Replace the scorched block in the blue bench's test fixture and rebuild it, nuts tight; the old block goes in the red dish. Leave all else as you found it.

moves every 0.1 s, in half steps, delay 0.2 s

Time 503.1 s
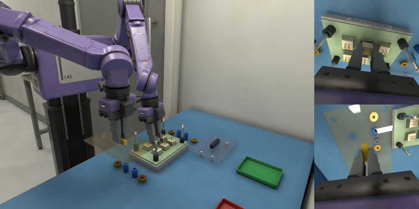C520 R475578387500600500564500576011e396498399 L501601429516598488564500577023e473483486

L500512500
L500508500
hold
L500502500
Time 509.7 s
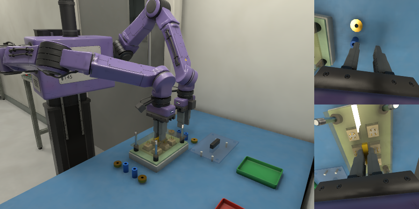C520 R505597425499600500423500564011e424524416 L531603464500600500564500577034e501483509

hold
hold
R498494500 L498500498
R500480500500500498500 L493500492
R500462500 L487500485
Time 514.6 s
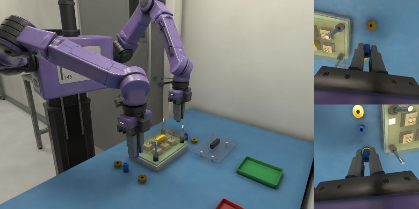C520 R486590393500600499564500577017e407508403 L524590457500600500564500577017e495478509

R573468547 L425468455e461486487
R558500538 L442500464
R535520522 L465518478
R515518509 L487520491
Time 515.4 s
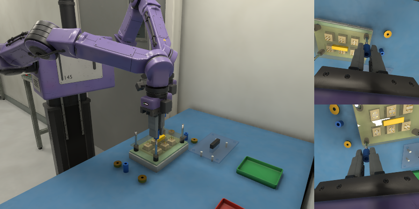C520 R501582403500600500564500577017e420511415 L509582447500600500564500577017e484473507

hold
R500506500 L500504498
R500510500 L500508500
R498512500 L500512500
R498512500 L500514500
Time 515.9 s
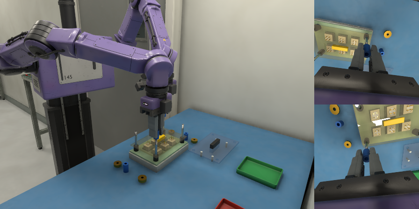C520 R501582403500600500564500577017e420511415 L509582447500600500564500577017e484473507

R498514500 L500514500
R500514500 L500514500
R500514500 L500514500
R500512500 L500512500
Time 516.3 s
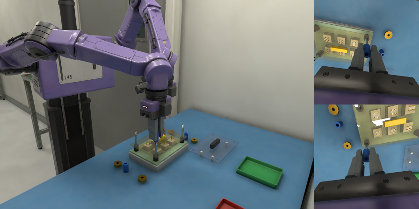C520 R501585403500600500564500577017e420512414 L509585447500600500564500577017e485474505

R500512502 L500512500
R500512502 L498512500
R500510500 L498510500
hold
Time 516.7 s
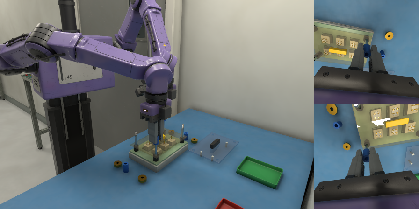C520 R501587403500600500564500577017e420513414 L509587447500600500564500577017e485475504

hold
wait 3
R502504498
R502502498
hold
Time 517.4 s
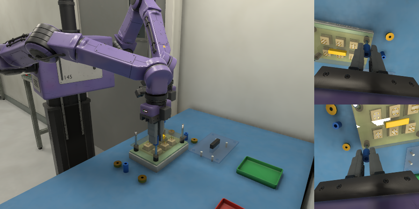C520 R501587403500600499564500577017e420514414 L508588447500600500564500577017e486475503

R502498502
R500498504e496502494
R498498504
R496500502
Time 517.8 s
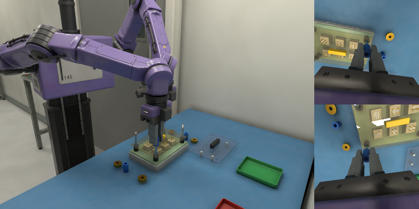C520 R501588403500600500564500577017e421514415 L509588447500600500564500577017e486475503

R496500500
R496500498502500500500
R498500498
R500500498
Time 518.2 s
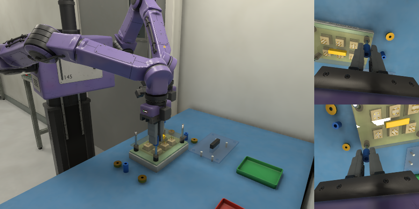C520 R501588403500600499564500577017e420514413 L509589447500600500564500577017e486475503

R502500498
R502502500
R500504502
hold
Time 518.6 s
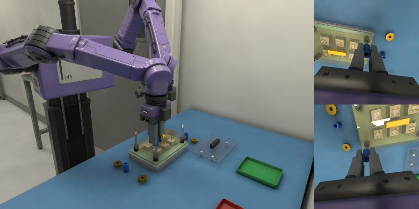C520 R501588402500600500564500577017e420515413 L508588447500600500564500577017e486475503

hold
hold
R500510500 L500510500
R500520500 L500520500
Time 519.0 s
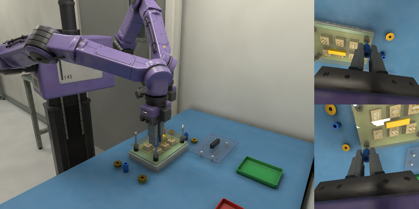C520 R501588403500600500564500577017e420515414 L508588447500600500564500577017e486475503

R500530500 L500532500
R500534500 L500534500
R500532500 L500532500
R500526500 L500524500
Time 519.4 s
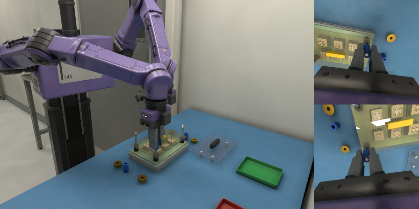C520 R501592403500600500564500577017e420516413 L508593447500600500564500577017e486476501

hold
L500504500
R500500502
hold
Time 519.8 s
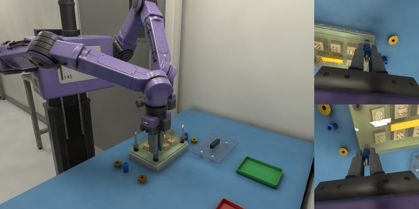C520 R501596403500600500564500577017e421519414 L509596447500600500564500577017e487479499

hold
R500500500500500500516 L500500500500500500516
hold
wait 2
R498498500 L500498500
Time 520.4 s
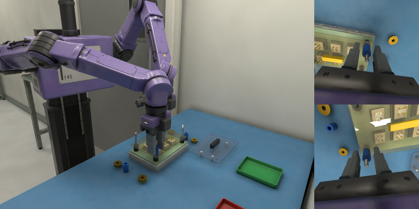C520 R501596403500600500564500577033e421519414 L509597447500600500564500577033e487479499

R498486500 L500486500
R500470500 L500470500
R500448500 L500448502
R496434500 L502434502
R480436497 L518436505
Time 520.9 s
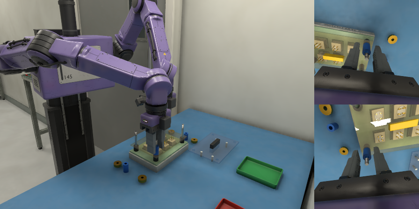C520 R501594403500600500564500577033e421517414 L509594447500600500564500577033e487477500

R460448493e458450471 L538448506
R431476486 L567478512
R411506482 L589506516
R407540482 L593540518
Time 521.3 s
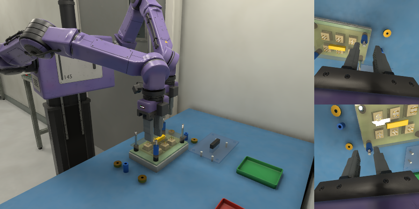C520 R498583402500600500564500577033e417509412 L512583448500600500564500577033e486473506

R417564485 L583562517
R439580488 L559580512e551554481
R460584491 L540584509
R480572497 L520572503
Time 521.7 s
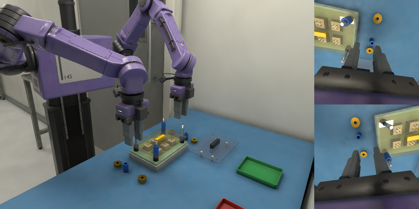C520 R482588399501600500564500577033e404502403 L528588451499600500564500577033e495479506

R490552499e505526490 L508552503
R496526502 L502528500
R498510502
hold
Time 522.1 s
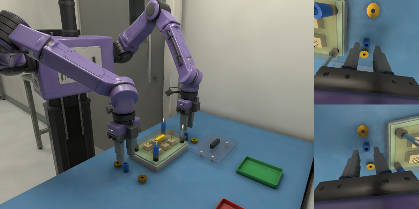C520 R477601398500600500564500577033e403506400 L533601452500600500564500577033e501487503

L498500500
hold
R500502500
R500510500 L500508500
R500520500 L500520500
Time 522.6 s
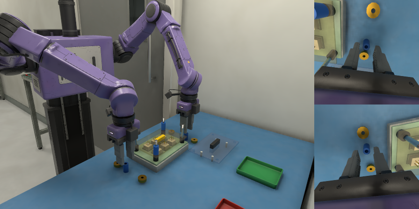C520 R477603398500600500564500577033e403507400 L533603452500600500564500577033e502488502

R500528500 L500530500
R500532500 L500534500
R500530500 L500530500
R498524500 L500524500
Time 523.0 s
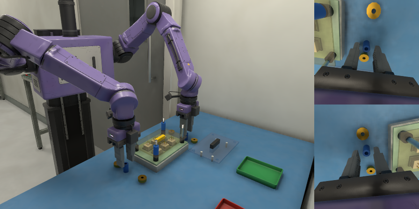C520 R477606398500600500564500577033e404509400 L533606452500600500564500577033e502490501

R498514500 L500514500
R500506500
hold
R500500502500500500479 L500498500500502500479
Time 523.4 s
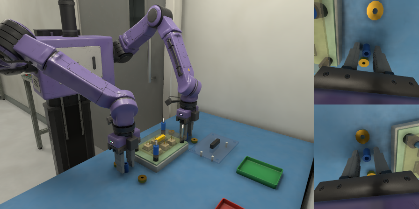C520 R477611398500600500564500577033e405511400 L533611452500600500564500577033e503492499

hold
L500498500500500500500
L500500500
hold
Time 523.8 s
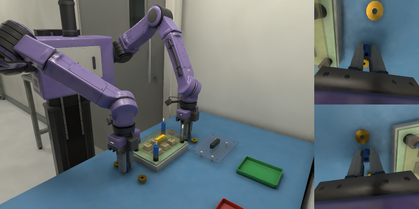C520 R477611398500600500564500577017e405511400 L533611452500600500564500577017e503493499

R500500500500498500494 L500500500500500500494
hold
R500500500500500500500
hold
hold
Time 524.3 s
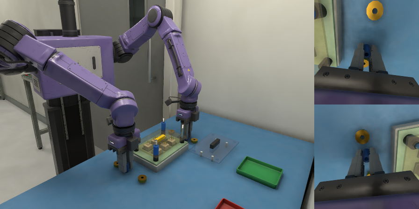C520 R477611398500600500563500577017e405511400 L533611452500600500564500577017e503493499

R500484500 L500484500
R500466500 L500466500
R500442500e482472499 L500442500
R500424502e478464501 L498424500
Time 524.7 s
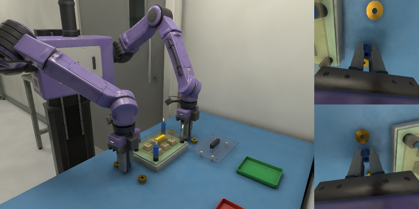C520 R477609398500600500564500577017e405511400 L533609452500600500564500577017e503492499

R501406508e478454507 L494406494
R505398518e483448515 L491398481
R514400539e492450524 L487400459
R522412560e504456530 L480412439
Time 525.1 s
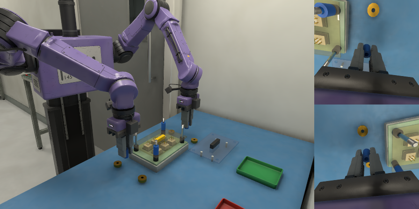C520 R477595399500600500564500577018e402504400 L533595451500600500564500577018e500485504

R529440578e520468537 L473440422
R531468582e528480538 L471468416
R524498564 L478500434
R516518539 L487518459
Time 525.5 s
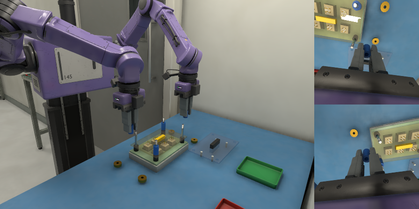C520 R481580410500600500564500577017e402496405 L529580440500600500564500577017e494480503

R505520516 L495520484
hold
hold
hold
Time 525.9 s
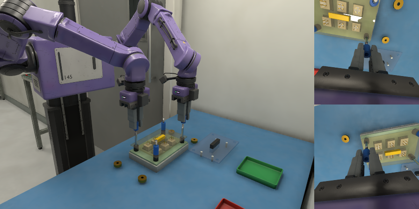C520 R484582417500600500564500577017e406496409 L526582433500600500564500577017e493484497

hold
hold
R500504500 L500506500
R500510500 L498510500
R500514500 L498512500
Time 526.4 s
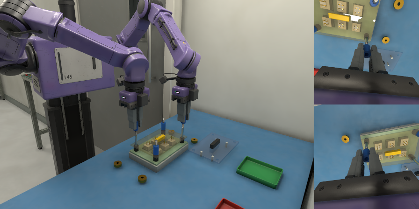C520 R484582417500600500564500577017e406496409 L526582433500600500564500577017e493484497

R500514500 L500512500
R500512500 L500512500
R498512500 L500514502
R498514500 L500514502
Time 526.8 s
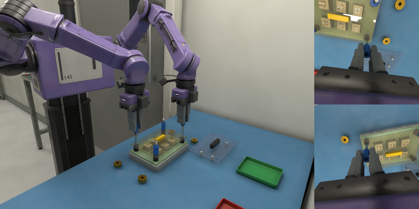C520 R484584417500600500564500577017e407496409 L526584433500600500564500577017e493485496

R500514500 L500514502
R500514500 L500512500
R500512500 L500512500
R500508500 L500508500
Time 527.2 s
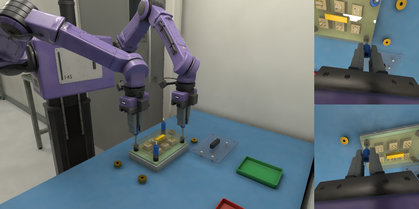C520 R483587417500600500564500577017e407497409 L526587433500600500564500577017e494486495

R500504500
hold
hold
R500510500 L500510500
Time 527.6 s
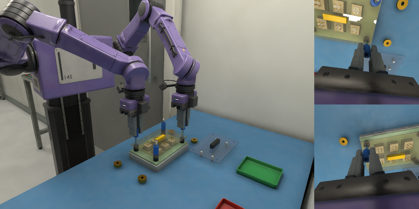C520 R484589417500600500564500577017e408498409 L526588433500600500564500577017e494487495

R500520500 L500522500
R500530500 L500532500
R500534500e506518494 L500534500
R500532500e506518494 L500530500
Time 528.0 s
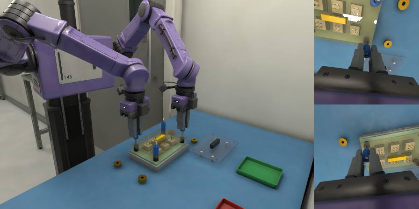C520 R484591417500600500564500577017e408499409 L526591433500600500564500577017e494488494

R500524500e504514494 L500524500
R500514500 L500514500
hold
hold
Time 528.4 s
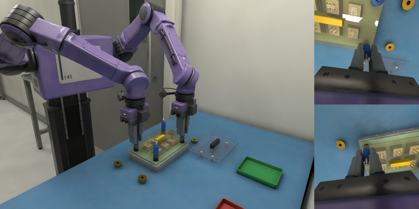C520 R484596417500600500564500577017e410502408 L526596433500600500564500577017e496490492

hold
R500500500500500500516 L498500500500500500516
hold
hold
hold
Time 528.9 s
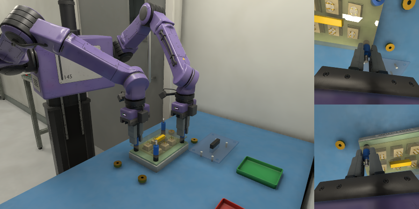C520 R484597417500600500564500577025e410502408 L526597433500600500564500577022e496491492

R500492500 L500492500
R500478500 L500480500
R500458500 L500462500
R498438500 L500442500
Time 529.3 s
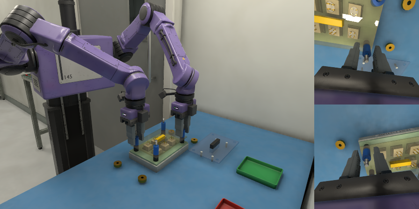C520 R484596417500600500564500577033e410502408 L526596433500600500564500577033e495490492

R499432490 L508434501500512500500
R500440470 L520436497500534500500
R504458440500500500509e483504483 L547454493502558500497
R508480412e490522475 L575476489502578500500
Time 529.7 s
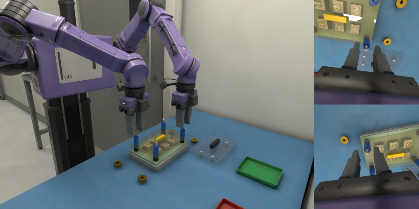C520 R484585416500600500564500577033e407497409 L527586433500600500567500574033e494486495

R509500392e496536472 L597498486500590500500
R509512386e504542476 L603512486500598500500
R507530392e509552479 L595524488500600500500
R506550404e513560483 L579538491500602498500
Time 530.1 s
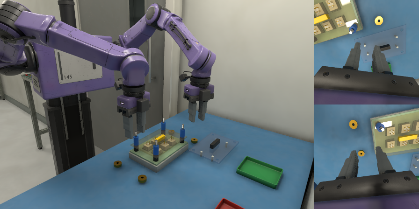C520 R485582400500600500564500577042e405500405 L541581430500600500595500532030e502492498

R505572424e519568485 L561554492498600498500
R503584448 L542568495498596498500
R502582470 L524568496498582500500
R503564488 L510556497500560500500
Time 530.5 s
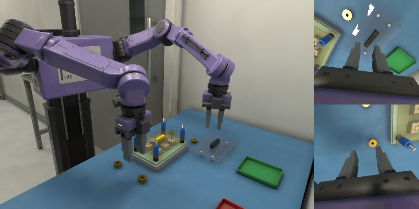C520 R486591383500600501564500577042e407511402 L555589429500600500595500468030e511507497

R500540496 L502536498500536500500
R500518500
hold
hold
